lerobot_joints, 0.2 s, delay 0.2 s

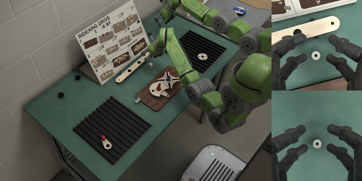R joints 8 49 33 12 156 81 -110, 792 -306 77, 43 -8 -90, -19 -98 0, 33, tips 18 -25 147, 18 24 147, -18 25 147, -18 -24 147. L joints -23 7 61 44 27 -99 127, 653 -23 78, 48 -13 -87, -27 -96 0, 33, tips 19 25 146, 18 -24 147, -18 -24 147, -18 24 146. Torso joints 692. Base. Camera -13 846 1114, 42 -47 -78, -75 -66 0
{"right_j1.pos": 8.2, "right_j2.pos": 49.5, "right_j3.pos": 33.0, "right_j4.pos": 11.8, "right_j5.pos": 155.8, "right_j6.pos": 80.5, "right_j7.pos": -110.3, "right_grip.pos": 26, "right_thumb_x.pos": 18.5, "right_thumb_y.pos": -24.6, "right_thumb_z.pos": 147.1, "right_index_x.pos": 18.4, "right_index_y.pos": 24.5, "right_index_z.pos": 146.6, "right_middle_x.pos": -18.4, "right_middle_y.pos": 24.6, "right_middle_z.pos": 146.8, "right_ring_x.pos": -18.4, "right_ring_y.pos": -24.1, "right_ring_z.pos": 146.7, "left_j1.pos": -22.6, "left_j2.pos": 7.0, "left_j3.pos": 61.1, "left_j4.pos": 43.7, "left_j5.pos": 26.5, "left_j6.pos": -98.6, "left_j7.pos": 126.9, "left_grip.pos": 26, "left_thumb_x.pos": 18.7, "left_thumb_y.pos": 24.7, "left_thumb_z.pos": 146.5, "left_index_x.pos": 18.4, "left_index_y.pos": -24.2, "left_index_z.pos": 146.9, "left_middle_x.pos": -18.4, "left_middle_y.pos": -24.3, "left_middle_z.pos": 146.8, "left_ring_x.pos": -18.4, "left_ring_y.pos": 24.3, "left_ring_z.pos": 146.3, "t1.pos": 692.4, "forward.pos": 0.0, "left.pos": 0.0, "turn_left.pos": 0.0}

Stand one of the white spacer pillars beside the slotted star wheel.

{"right_j1.pos": 8.2, "right_j2.pos": 49.5, "right_j3.pos": 31.9, "right_j4.pos": 12.0, "right_j5.pos": 156.2, "right_j6.pos": 79.6, "right_j7.pos": -109.9, "right_grip.pos": 26, "right_thumb_x.pos": 17.7, "right_thumb_y.pos": -24.3, "right_thumb_z.pos": 146.4, "right_index_x.pos": 18.4, "right_index_y.pos": 24.2, "right_index_z.pos": 146.7, "right_middle_x.pos": -18.4, "right_middle_y.pos": 24.9, "right_middle_z.pos": 146.9, "right_ring_x.pos": -18.4, "right_ring_y.pos": -24.4, "right_ring_z.pos": 146.8, "left_j1.pos": -22.5, "left_j2.pos": 6.6, "left_j3.pos": 60.4, "left_j4.pos": 43.9, "left_j5.pos": 26.1, "left_j6.pos": -97.4, "left_j7.pos": 126.3, "left_grip.pos": 26, "left_thumb_x.pos": 18.7, "left_thumb_y.pos": 24.7, "left_thumb_z.pos": 146.5, "left_index_x.pos": 18.4, "left_index_y.pos": -24.1, "left_index_z.pos": 147.0, "left_middle_x.pos": -18.4, "left_middle_y.pos": -24.5, "left_middle_z.pos": 146.9, "left_ring_x.pos": -18.4, "left_ring_y.pos": 24.2, "left_ring_z.pos": 146.2, "t1.pos": 692.3, "forward.pos": 0.0, "left.pos": -0.1, "turn_left.pos": 0.0}
